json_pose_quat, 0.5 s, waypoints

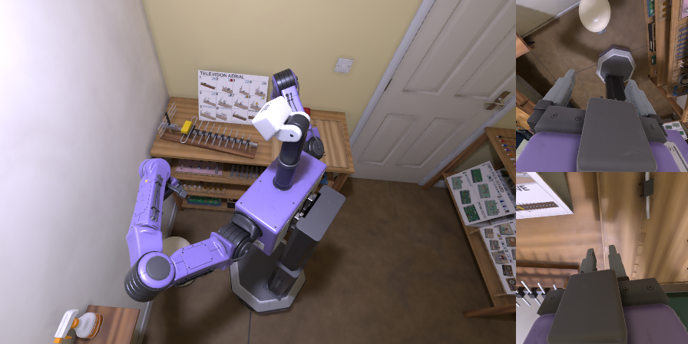R 411 -545 100, 0 1 -100, -78 -62 0, 26. L 380 251 323, 0 0 -100, 0 -100 0, 94. Base. Camera -123 451 1233, 29 -47 -83, -80 -59 6
{"right": {"position": [0.411, -0.545, 0.100], "rotation": [0.003, -0.901, 0.434, 0.003], "gripper": 0.026}, "left": {"position": [0.380, 0.251, 0.323], "rotation": [0.002, 1.000, 0.000, -0.001], "gripper": 0.094}, "base": [0.000, 0.000, 0.000]}

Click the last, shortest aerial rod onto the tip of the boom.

{"right": {"position": [0.384, -0.667, 0.066], "rotation": [-0.002, -0.931, 0.366, 0.001], "gripper": 0.029}, "left": {"rotation": [0.001, 1.000, 0.000, -0.001]}}
